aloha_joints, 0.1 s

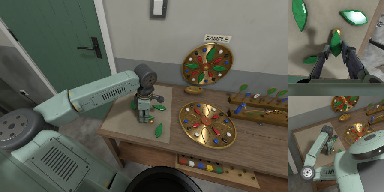R joints -94 98 78 130 76 95 33, 539 169 837, 0 1 -100, -94 -34 0, 34. Torso joints 574. Base. Camera 231 34 1307, 65 29 -70, 41 -91 0
[-1.644, 1.706, 1.359, 2.273, 1.335, 1.651, 0.574, 0.29, 0.574, 0.000, 0.000, 0.000]

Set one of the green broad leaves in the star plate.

[-1.512, 1.726, 1.365, 2.289, 1.319, 1.622, 0.470, 0.22, 0.574, 0.000, 0.000, 0.000]
